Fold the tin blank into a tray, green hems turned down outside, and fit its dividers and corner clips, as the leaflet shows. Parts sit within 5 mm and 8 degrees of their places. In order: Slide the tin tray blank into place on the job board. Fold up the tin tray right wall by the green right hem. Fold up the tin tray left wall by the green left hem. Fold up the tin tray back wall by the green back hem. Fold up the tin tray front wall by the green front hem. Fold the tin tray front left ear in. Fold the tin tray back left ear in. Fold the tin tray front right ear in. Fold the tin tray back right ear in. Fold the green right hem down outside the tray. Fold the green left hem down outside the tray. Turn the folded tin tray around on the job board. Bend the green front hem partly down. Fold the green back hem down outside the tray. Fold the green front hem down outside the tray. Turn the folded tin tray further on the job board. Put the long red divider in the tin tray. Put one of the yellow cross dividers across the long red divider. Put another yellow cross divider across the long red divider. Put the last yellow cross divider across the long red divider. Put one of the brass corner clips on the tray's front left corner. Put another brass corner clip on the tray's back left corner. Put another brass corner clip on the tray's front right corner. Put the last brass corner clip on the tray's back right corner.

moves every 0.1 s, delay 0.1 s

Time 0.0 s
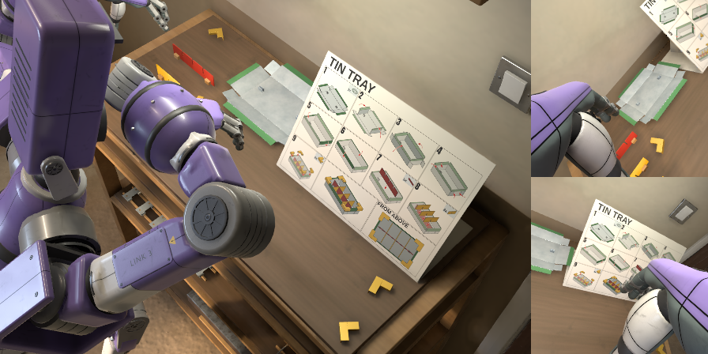C554 R470719435500600500595500532096t515488623i521606624m504606625r487607622e487672363 L429725520500600500405500467096t515512623i521394624m504394625r487393622e351727514

hold
Lt507496501i500497499m500499500
Lt537473501i501491496m500491499r500496499
Lt557443487i503475486m500478495r499487495
Lt549419466i505470479m500462483r497472485
Lt509414453i504473478m500465479r496470480
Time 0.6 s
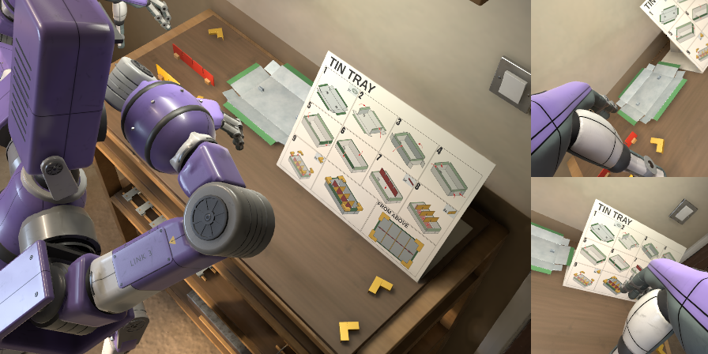C554 R470719435500600500595500532096t515488623i521606624m504606625r487607622e487672363 L429725520500600500405500467088t553486623i522384620m504383624r487388620e351727514

Lt485440464r496480484
Lt480469481i501495495r498491492
Lt489491495i499500500m501500500
Lt496506506i493523517m500527518r500511509
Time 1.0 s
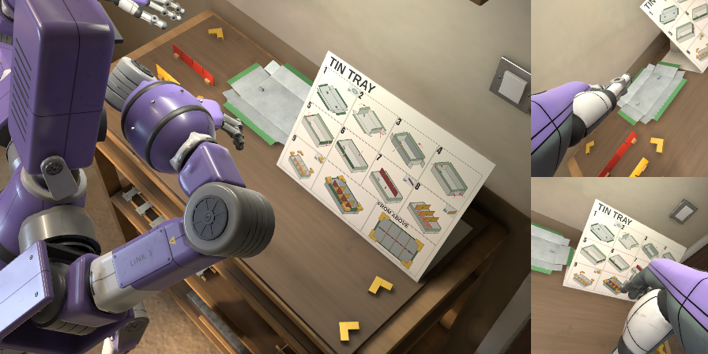C554 R470719435500600500595500532096t515488623i521606624m504606625r487607622e487672363 L429725520500600500405500467031t563400576i526361602m504348604r483358600e351727514

Lt493521512i490557526m500573519r502554521
Lt484535511i494577518m501598483r506592497
Lt471543501i498560505m502574453r507583457
Lt473536494i500532497m502532455r504544448
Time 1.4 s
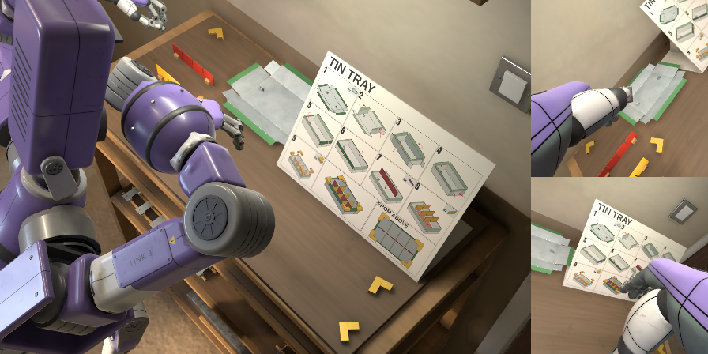C554 R470719435500600500595500532096t515488623i521606624m504606625r487607622e487672363 L429725520500600500405500467000t550418588i516416629m504425620r486416619e351727514

Li500509498
Li500502500m500501494
Lt496504499i500502500m500500498r500500497
Rt507504501i500503499m500501500 Lt497502498i501506498
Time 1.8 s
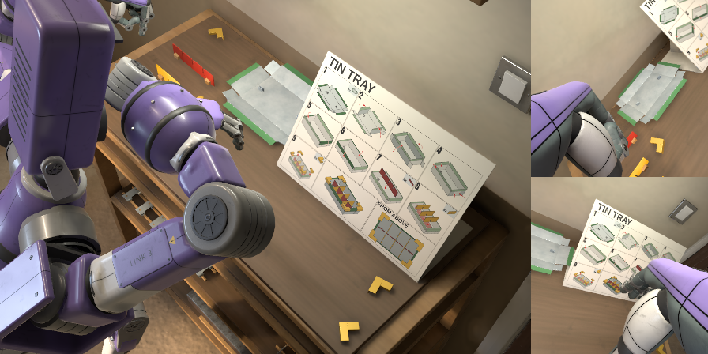C554 R470719435500600500595500532096t515488623i521606624m504606625r487607622e487672363 L429725520500600500405500467000t524453582i516446626m506456575r490460568e351727514

Rt537527501i501509496m500509499r500504499
Rt557557487i503525486m500522495r499513495 Lt499501499
Rt549581466i505530479m500538483r497528485 Li500502500
Rt509586453i504527478m500535479r496530480 Li500500501
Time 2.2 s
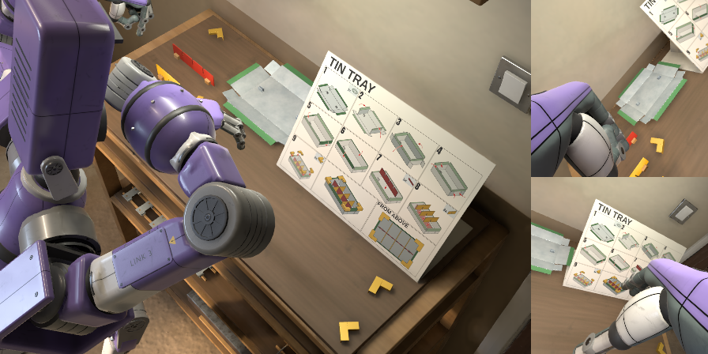C554 R470719435500600500595500532088t553514623i522616620m504617624r487612620e487672363 L429725520500600500405500467000t521455580i517452624m506456574r490460566e351727514

Rt486560464
Rt480531481i501505495r498509492
Rt489509495i499500500m501500500 Li500501500
Rt495494506i493477517m500474518r500489509
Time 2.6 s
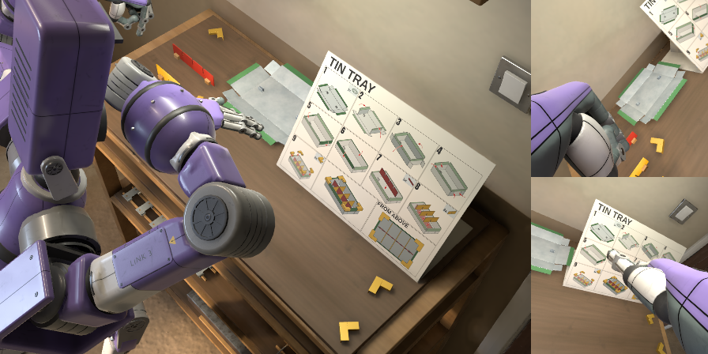C554 R470719435500600500595500532030t563600576i526639602m504652604r483642600e487672363 L429725520500600500405500467000t521456580i517452624m506456574r490460566e351727514

Rt493478513i490443526m500427519r502446521 Li500501500
Rt483464512i494423518m501402483r506408496 Li500499500
Rt471457501i498440505m502426453r507417456
Rt472464495i500469497m502468458r503456448
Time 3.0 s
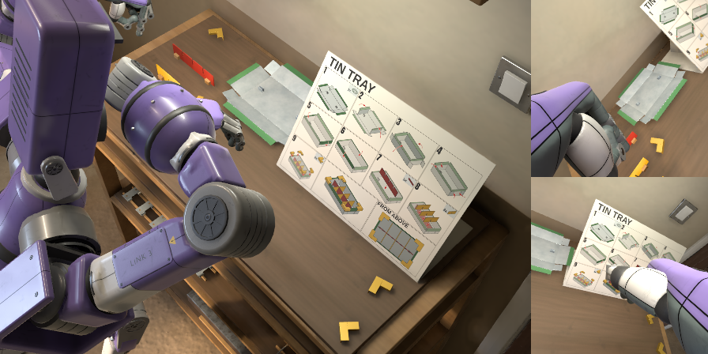C554 R470719435500600500595500532000t550582588i516584629m504576620r487584619e487672363 L429725520500600500405500467000t521456580i517453624m506456574r490460566e351727514

Rt482477495i500491498 Li500498501
Rt491490496i500496499m500498493 Li500498501
Ri501496499r500500497
R500503500t499499498i501496499m500500497e505510503 L500503500e505507502
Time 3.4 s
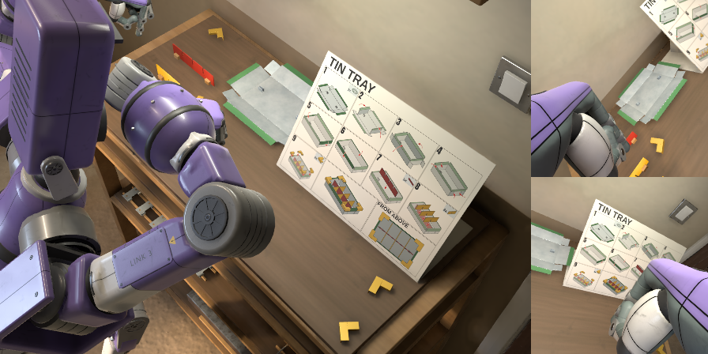C554 R470719435500600500595500532000t523545583i517551626m506544577r490540568e487672363 L429725520500600500405500467000t521456580i518453624m506456574r490460566e351727514

R501511500t499499498e512527509 L500511500e512521505
R501519500e515539513 L501519501500500501500e517532506
R501523501t499500499e514540513 L501523501e516535505
R500523500e510536511 L500522500500500500500e514534504
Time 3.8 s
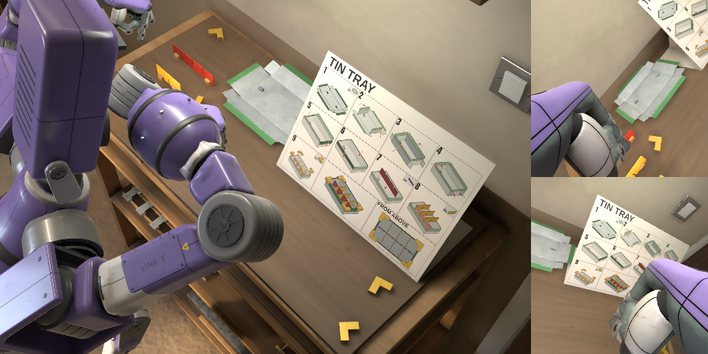C554 R470724435500600500595500533000t522544580i518548625m506543574r490540566e491682366 L429730520500600500405500467000t521456580i518452625m506456574r490460566e355735516

R500520500499500501500e507529507 L499518499e515531504
R500512500e503518503 L499510499e515522505
Le511512504
R500500500 L500500500500500500500
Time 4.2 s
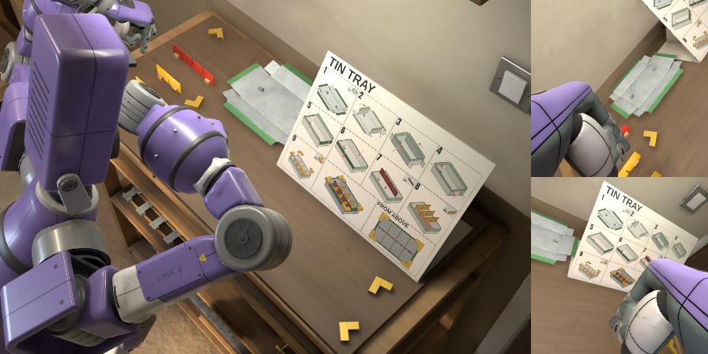C554 R470732435499600499595501532000t521544580i518548625m506544574r490540566e494695369 L429738520500600500405500467000t521456580i518452625m506456574r490460566e361748517

hold
hold
hold
L500500500 B500501503
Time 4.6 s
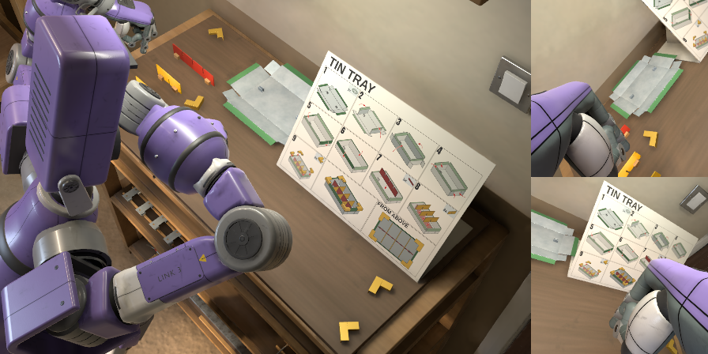C554 R470732435499600499595501532000t521544580i518548625m506544574r490540566e494695369 L429738520500600500405500467000t521456580i518452625m506456574r490460566e362749518

B498505514
B496512530
B494518545
B492522557
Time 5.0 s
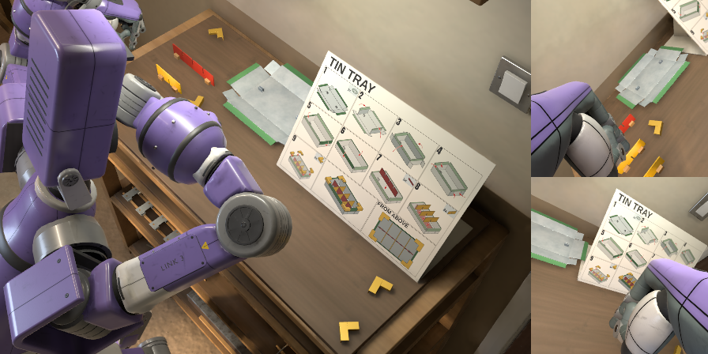C554 R466732442499600499592501538000t521544580i518548625m506544574r490540566e494695376 L419738525500600500408500462000t521456580i518452625m506456574r490460566e356749518

B490525565
B490526569
B490526566
B491523559
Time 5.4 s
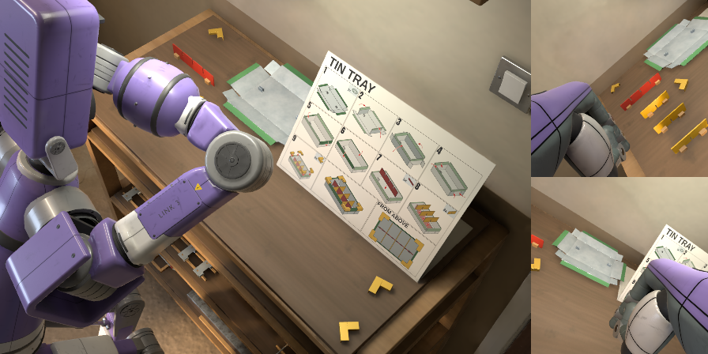C554 R447732465499600499583501556000t521544580i518548625m506544574r490540566e488695405 L385738537500600500417500444000t521456580i518452625m506456574r490460566e325749518

B493519551
B495514538
B497508520
hold
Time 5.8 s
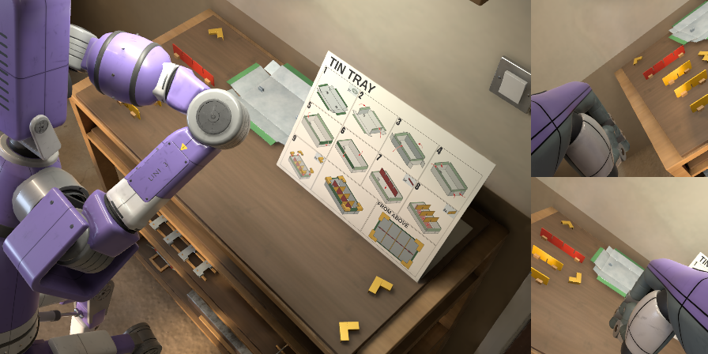C554 R431732479500600499575501567000t521544580i518548625m506544574r490540566e480695427 L360738542500600500426500433000t521456580i518452625m506456574r490460566e301749514

hold
hold
hold
hold
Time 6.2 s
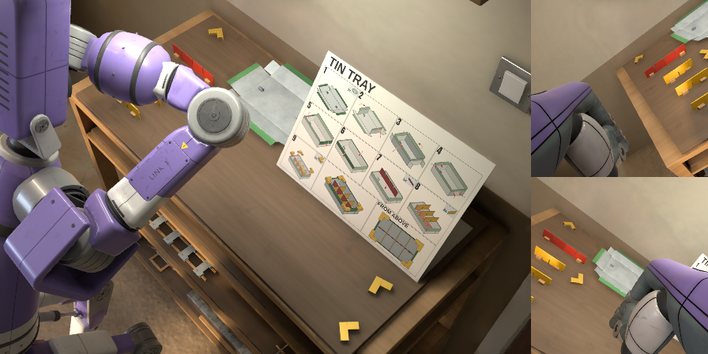C554 R431732479499600499574501567000t521544580i518548625m506544574r490540566e479695428 L360738541500600500426500433000t521456580i518452625m506456574r490460566e300749513

hold
hold
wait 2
L501501501499500499500
L504502503499499498500
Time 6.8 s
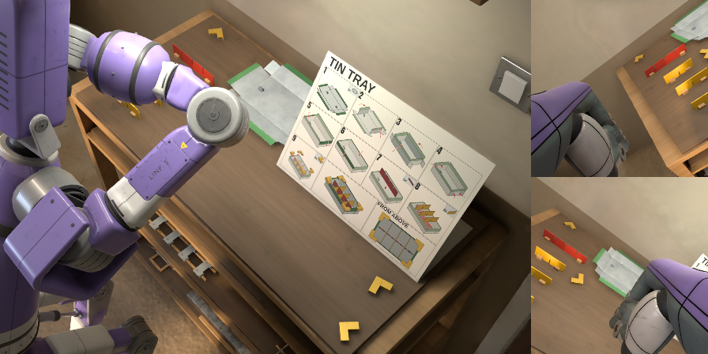C554 R431732479499600499574501567000t521544580i518548625m506544574r490540566e479695428 L359738541500600500426500433000t521456580i518452625m506456574r490460566e299749513

L506503505498498497500e503504502
L507504506498498497500e505506503
L509506508497498496500e506507503
L512507509496498495500e506508503
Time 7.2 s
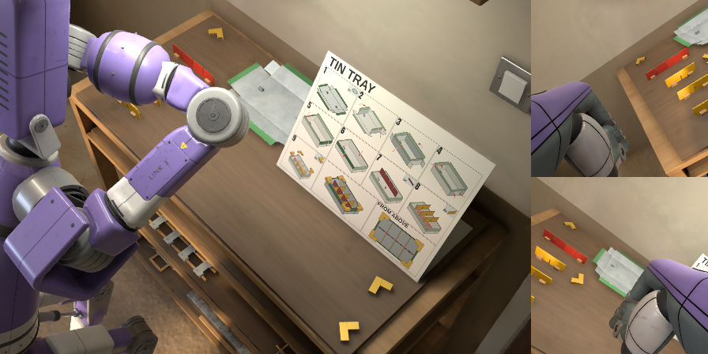C554 R431732479499600499574501567000t521544580i518548625m506544574r490540566e479695428 L362739543504600497427501431000t521456580i518452625m506456574r490460566e301751514

L514508510496498494500e506509503
L516508511496497493500e508510504
L519509512495497493500e510511505
L523511513495497493500e513511506
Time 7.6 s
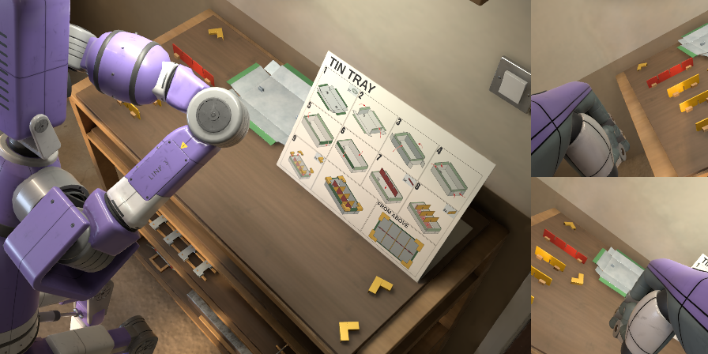C554 R431732479499600499574501567000t521544580i518548625m506544574r490540566e479695428 L368742547513599491430502429000t521456580i518452625m506456574r490460566e304754515

L526512513495497492500e514512506
L529512513495497492500e516512507
L531512513494497493500e518511509
L535512512494498493500e519510509
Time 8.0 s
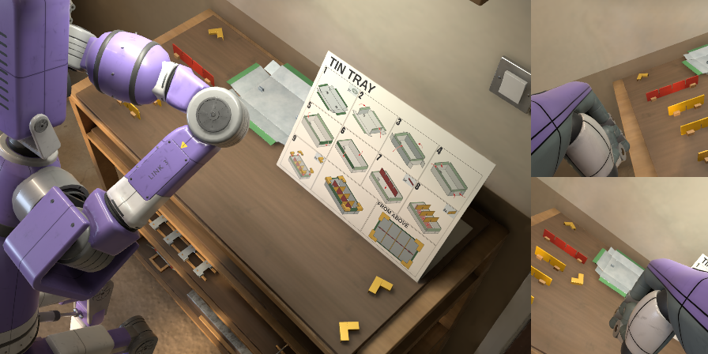C554 R431732479499600499574501567000t521544580i518548625m506544574r490540566e479695428 L380747553524596483433504426000t521456580i518452625m506456574r490460566e310759519

L539513511495498493500e521510509
L542512509496498493500e523510510
L544511507496499494500e525508511
L548511506496499494500e527505511
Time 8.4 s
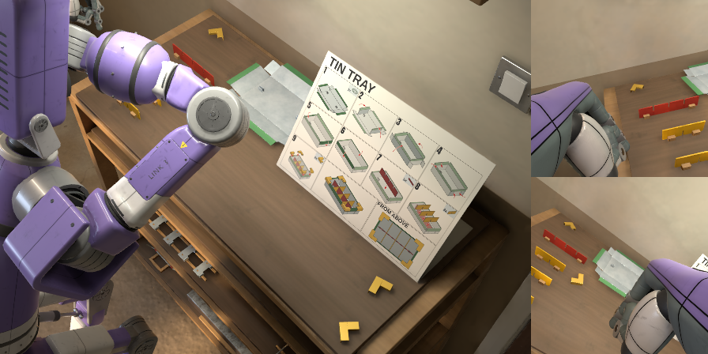C554 R431732479499600499574501567000t521544580i518548625m506544574r490540566e479695428 L397753557533591476436504423000t521456580i518452625m506456574r490460566e319762523

L550510504497499495500e527503511
L551509501498500496500e528501511
L553508498500500497500e529498512
L552506496501501497500e528495511
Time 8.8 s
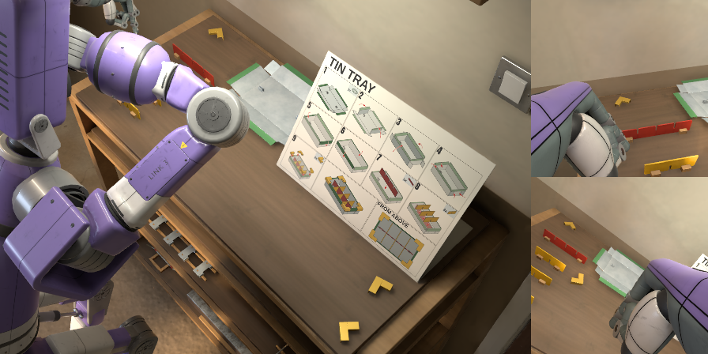C554 R431732479499600499574501567000t521544580i518548625m506544574r490540566e479695428 L419757559539588471436503423000t521456580i518452625m506456574r490460566e331763528

L551506494502501497500e528493510
L549505493503501498500e527490510
L547505492504501499500e527488509
L545503492506501500500e526485509
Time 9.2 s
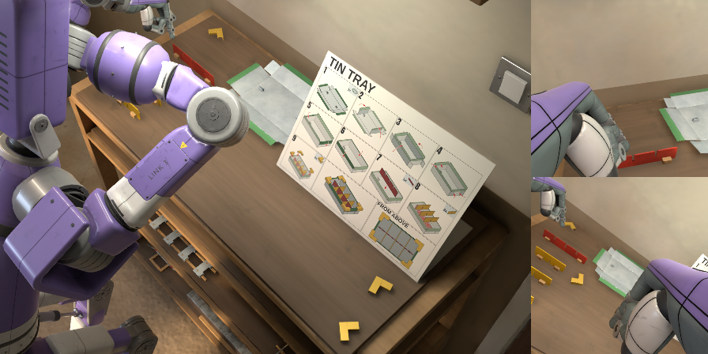C554 R431732479499600499574501567000t521544580i518548625m506544574r490540566e479695428 L441760556541587473435507424000t521456580i518452625m506456574r490460566e344760533

L542502491507502500500e524483508
L537503492507502500500e522483506
L534502493508501500500e520482505
L530501495508501500500e518481505
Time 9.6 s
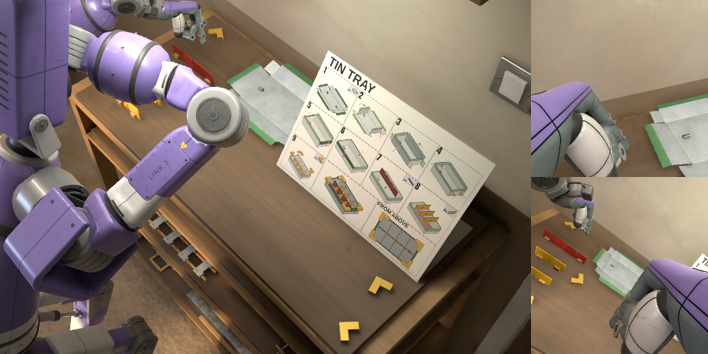C554 R431732479499600499574501567000t521544580i518548625m506544574r490540566e479695428 L459761553539590480433513427000t521456580i518452625m506456574r490460566e355752537

L526501496509502500500e517481504
L522501498509501501500e515481503
L519500499509501501500e514481502
L517500501509501501500e513483501
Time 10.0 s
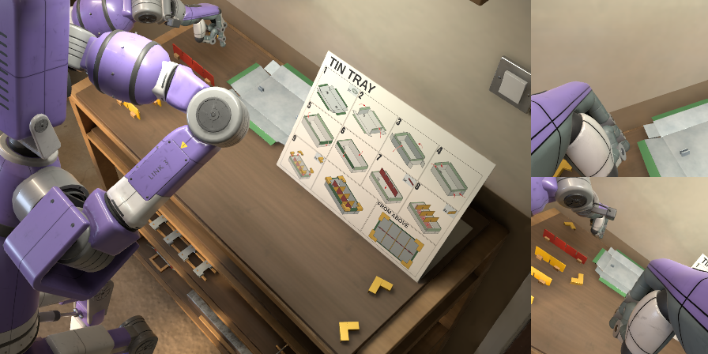C554 R431732479499600499574501567000t521544580i518548625m506544574r490540566e479695428 L471762552538592491431522431000t521456580i518452625m506456574r490460566e363744538

L514499502508501500500e510484501
L511499503507501500500e508484501
L509498504507501501500e507486500
L507498503506500501500e505487500
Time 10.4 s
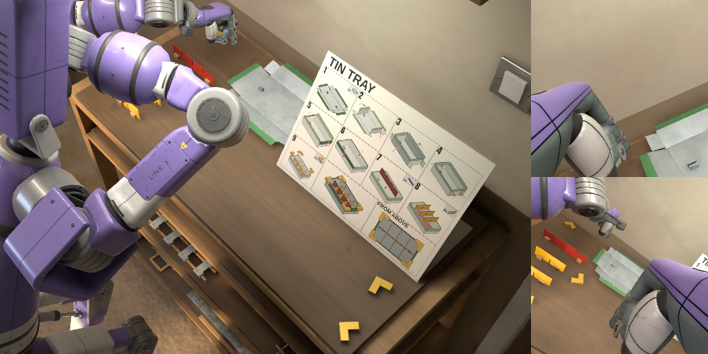C554 R431732479499600499574501567000t521544580i518548625m506544574r490540566e479695428 L478762553537593502430529435000t521456580i518452625m506456574r490460566e368736539

L505499503505500501500e503489500
L504499503504500500500e503492500
L503498503503500500500e503496499
Le500498500
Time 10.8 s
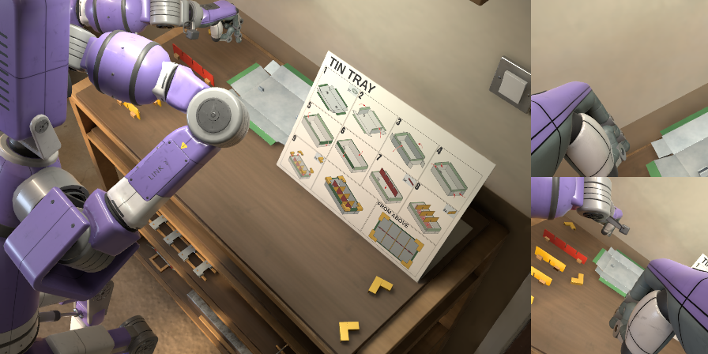C554 R431732479499600499574501567000t521544580i518548625m506544574r490540566e479695428 L480761555536593509429534438000t521456580i518452625m506456574r490460566e370732539

L501500501501500500500
L500501500
hold
hold
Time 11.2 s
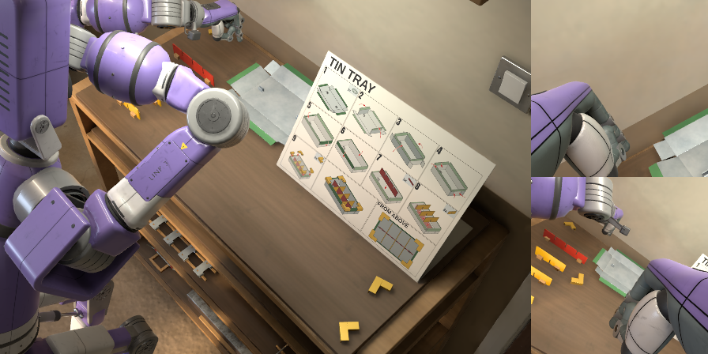C554 R431732479499600499574501567000t521544580i518548625m506544574r490540566e479695428 L481761555536593511429535438000t521456580i518452625m506456574r490460566e370731539

R518509500501494497500e512496478 L512514504
R537518499502488494500e522497457 L524528509
R546521498503486492500e527510454 L531534509500501501500
R544521498503486492500e526524460 L528530509
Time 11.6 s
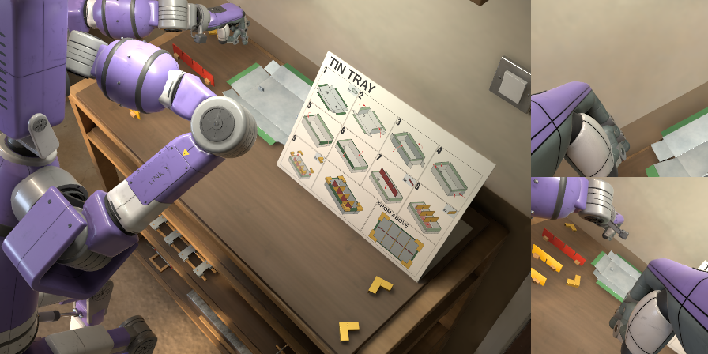C554 R439736479504600500568497573000t521544580i518548625m506544574r490540566e483694419 L486766557536593511429535438000t521456580i518452625m506456574r490460566e375733537

R543521499503486492500e524530460 L516518507
R543520498503486493500e520535460 L505506502
R544520498503486493500e517537457
R544521498503486492500e512532454
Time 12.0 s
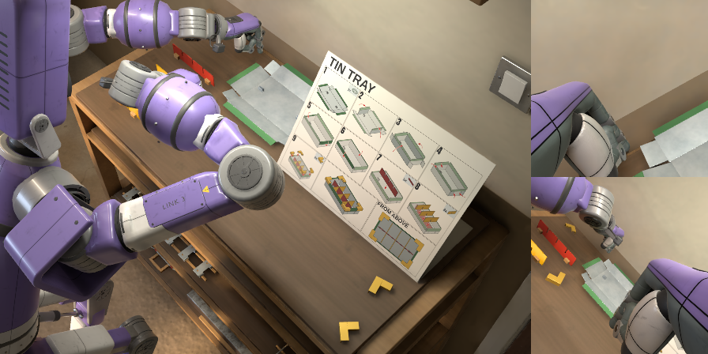C554 R458745479515599506550487586000t521544580i518548625m506544574r490540566e494707401 L493775560535593511429534439000t521456580i518452625m506456574r490460566e383737534

R544522498503486492500
R543522499503487492500
R542524501503488493500
R539527504503489494500
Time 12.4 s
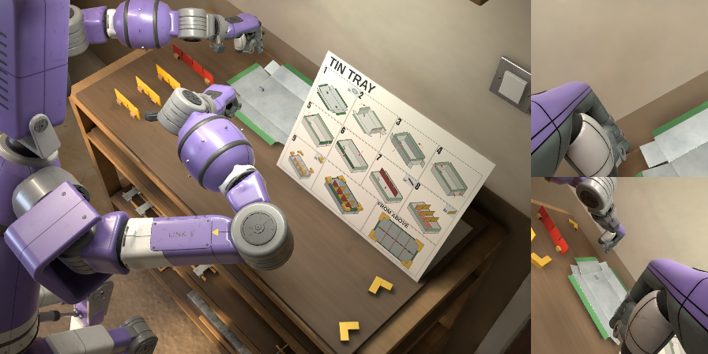C554 R478754478524596514529479593000t521544580i518548625m506544574r490540566e497720382 L493775560535593511429534439000t521456580i518452625m506456574r490460566e383737534

R534530509502491495500
R527531513501494496500
R521532516501496498500
R515530516
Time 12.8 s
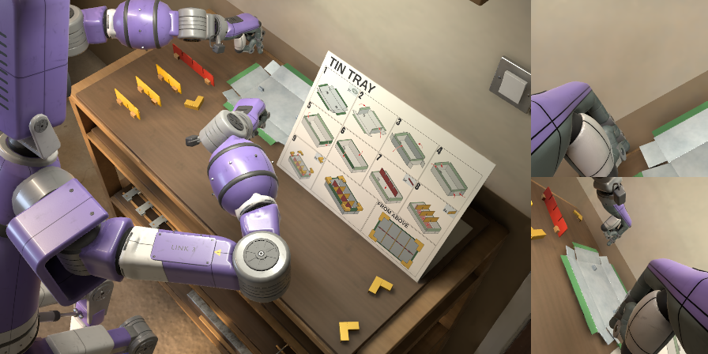C554 R493767482529594520515475596000t521544580i518548625m506544574r490540566e497728376 L493775560535593511429534439000t521456580i518452625m506456574r490460566e383737534

R508519510
hold
hold
hold
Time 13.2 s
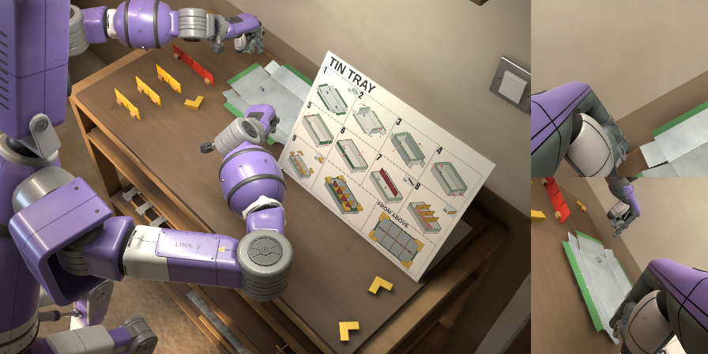C554 R498775486529593521513474596000t521544580i518548625m506544574r490540566e497732379 L493775560535593511429534439000t521456580i518452625m506456574r490460566e383737534

R506510502 L502511502
R512519504 L505522504
R514522505 L506526504
R513520505e500507505 L505523503
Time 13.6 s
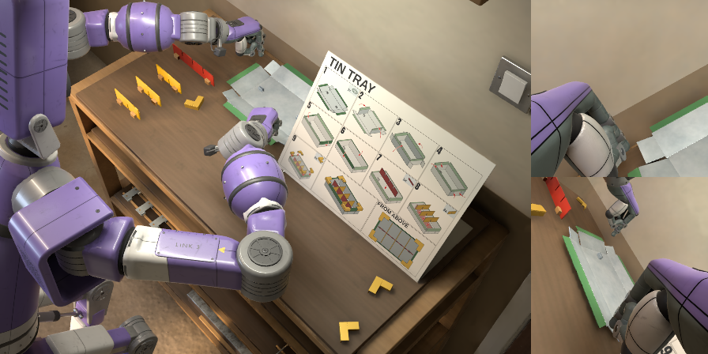C554 R500779487529593521513474596000t521544580i518548625m506544574r490540566e497734380 L494779560535593511429534439000t521456580i518452625m506456574r490460566e384739534

R511517505e500506505 L502518501500500499500
R508513505e500505505 L500513499
R504507506e501501505 L499508495
R501502507 L500502492
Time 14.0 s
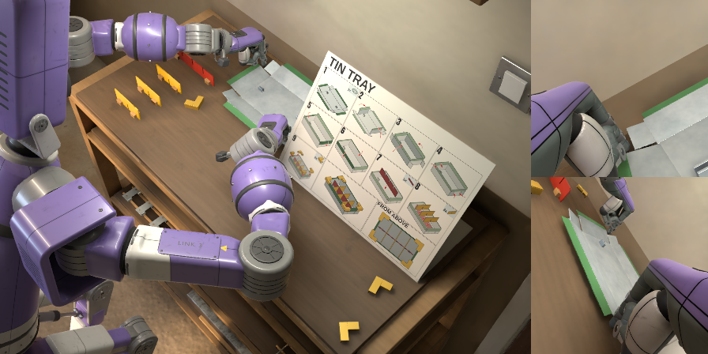C554 R505787489528593521513474596000t521544580i518548625m506544574r490540566e497737382 L495788561536593511429535439000t521456580i518452625m506456574r490460566e386744532

R501500505 L500500494
R500499502
Ri499503501 Li500501500
Ri499504501
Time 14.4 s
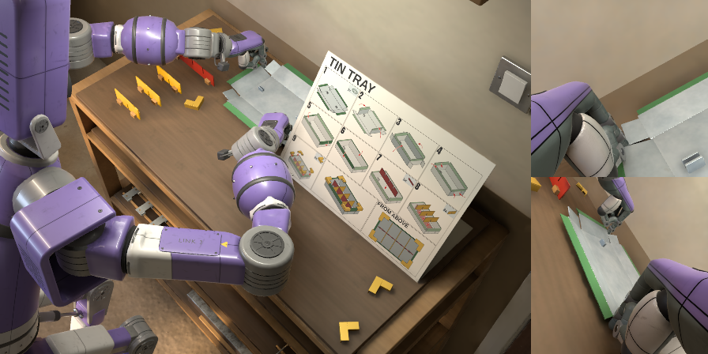C554 R505787491529593521513474596000t521544580i518545624m506544574r490540566e497737384 L495788559536593511429535439000t521456580i517451625m506456574r490460566e385745532

R498500500501501500500 Li500502499
R489500497503505504500 L502500496
R479500494506510509500 L504500493
R474500494507512512500 L507500491501500499500
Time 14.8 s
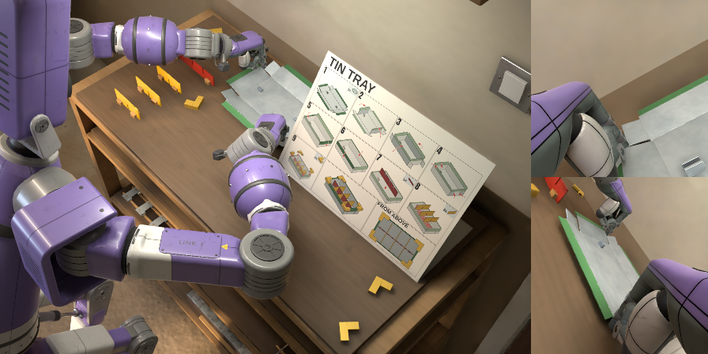C554 R502787490526594523519472594000t521544580i518544623m506544574r490540566e497738383 L496788558536593511429535439000t521456580i517453624m506456574r490460566e386745532

R471500496506513513500 L510500491
R470500501505513512500 L513500493501500499500
R469500505504513511500i499506502 L516500495
R469500509503513511500 L518501493501501499500
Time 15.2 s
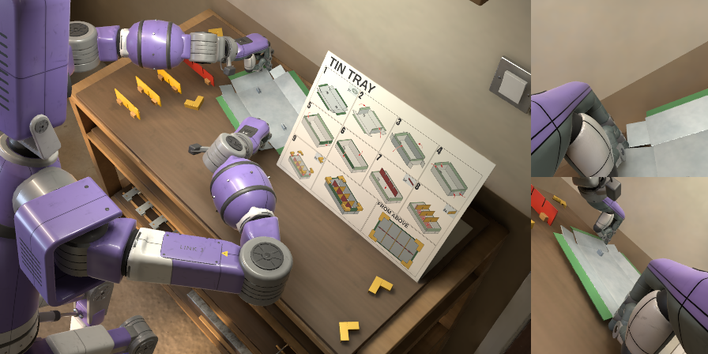C554 R489788489514595527542470586000t521543580i518543623m506544574r490540566e496744382 L500788556537592513430537439000t521456580i517452624m506456574r490460566e389746531

R470500511503513511500i498507502 L518501491501502498500e516498491
R470500513502511508500i498508503 L517501489501504498500e514498492
R470500515501508505500 L517500487501505499500
R472500517500506503500i498510503 L516502485501505500500
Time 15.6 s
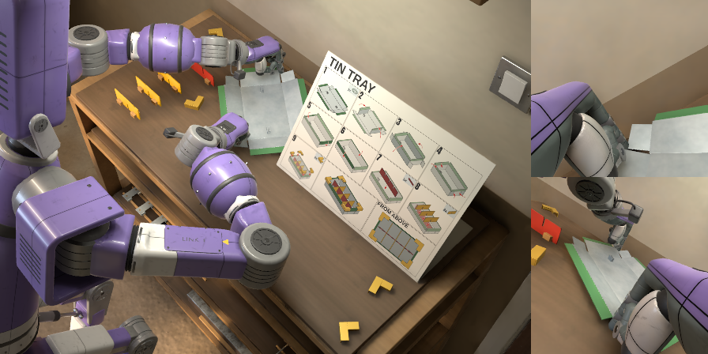C554 R475788494505596529560474576000t521544580i518544623m506544574r490540566e495749393 L507788553540591513428539442000t521456580i517451625m506456574r490460566e395745527

R473499518500506501500 L516501482501507499500
R476499518499506501500 L515501477501510500500i500501500
R478500517499505501500 L515501471500513501500
R480500516500505500500 L514501468500514501500i500502499
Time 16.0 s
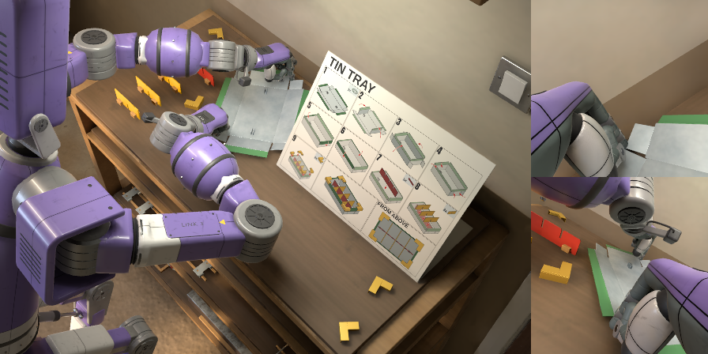C554 R464788502505596528567476571000t521544580i517547624m506544574r490540566e492753409 L514788545541591509422540452000t521456580i517449626m506456574r490460566e400745524

R484500514500505500500 L510500471500513501500i500505498
R490500509i498507502 L505500481499509501500
Li501506498
hold
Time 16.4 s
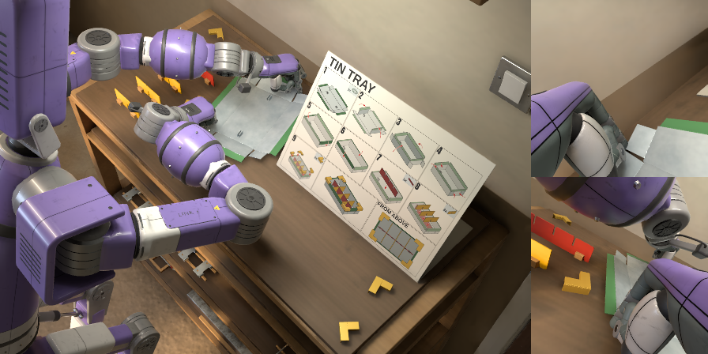C554 R457788506506596527570476567000t521544580i517549625m506544574r490540566e488755420 L518788535541591502415539464000t521456580i517450625m506456574r490460566e403744522

hold
Li501505498 B499500500
B492498500
B478495500
B463491500
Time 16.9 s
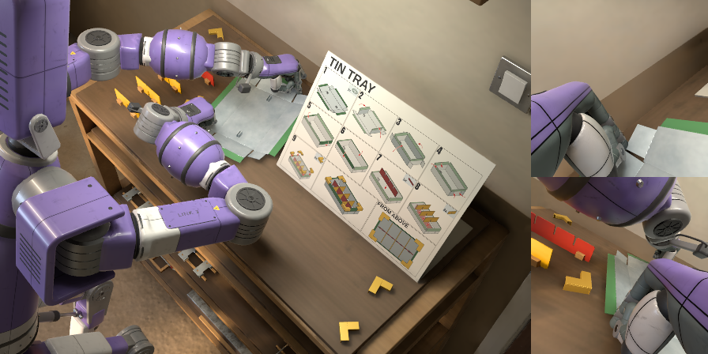C554 R457788506506596527570476567000t521544580i517549625m506544574r490540566e487755419 L518788535541591502415539464000t521456580i517450625m506456574r490460566e403743521

B451489500
B446488500
Ri499507502 Li500503498 B447488500
B453489500
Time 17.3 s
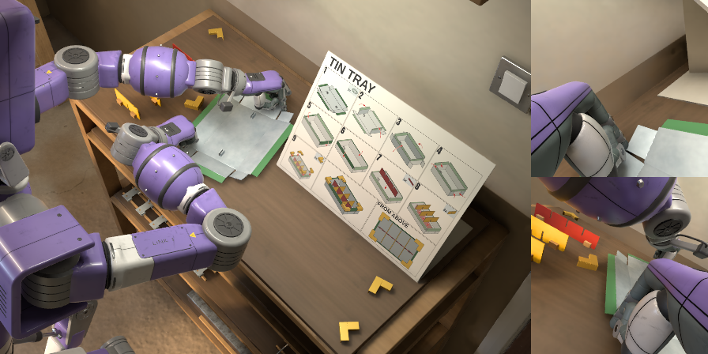C554 R445788489506596528570476568000t521544580i517548625m506544574r490540566e475755403 L506788518541591502415539465000t521456580i517451625m506456574r490460566e391743504

Li500502499 B465492500
B480495500
L501503503500500501500
L501505502i500500499
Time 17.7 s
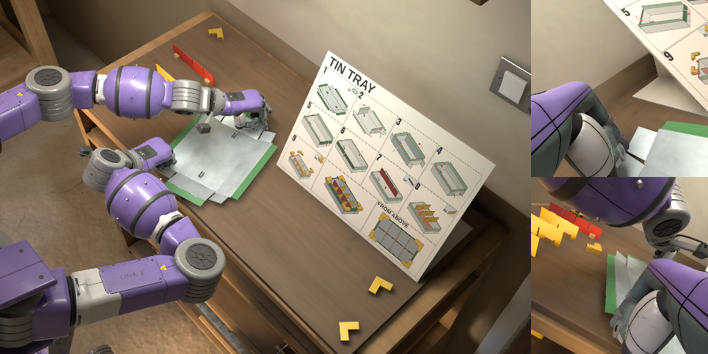C554 R435787475506596528570476567000t521544580i517550625m506544574r490540566e466755389 L496787503541591502415539465000t521456580i517452624m506456574r490460566e382743491

R503501502i499504501 Li500500499
Li499499500
Ri499505501
Li499498500
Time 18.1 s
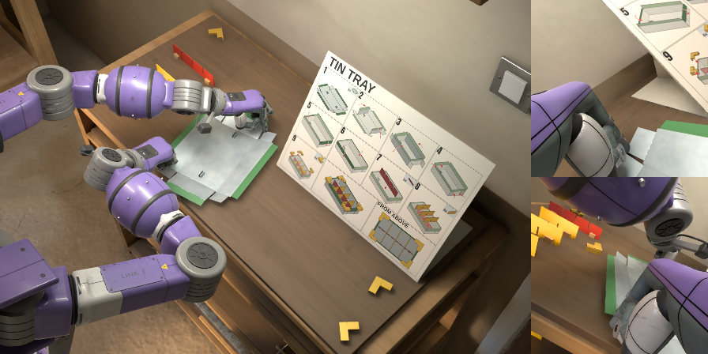C554 R436787476506596528570476567000t521544580i517548625m506544574r490540566e466755389 L497787504541591502415539465000t521456580i518454624m506456574r490460566e382743491

Ri499504501 Li499497500
Ri499506502
Li499496501
Ri499505502 Li499496501
R501500501 L503500501i499495501
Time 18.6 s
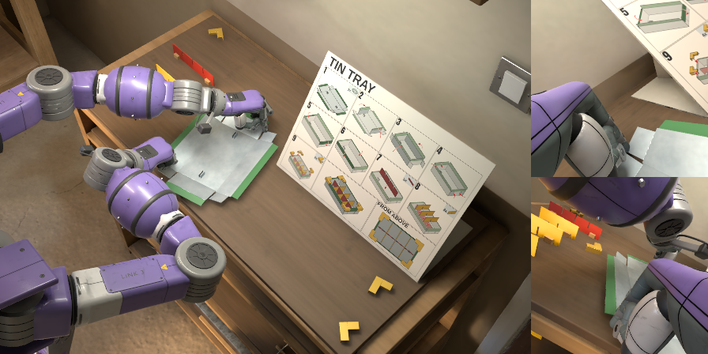C554 R436787476506596528570476567000t521544580i517548624m506544574r490540566e466755389 L497787504541591502415539465000t521456580i517453624m506456574r490460566e382743491

R501501501i499502501 L509500503i498494501
Ri499502500 L512502504500499500500
R501501500i500500499 Li498493501
R501500500 L500501501i499498501
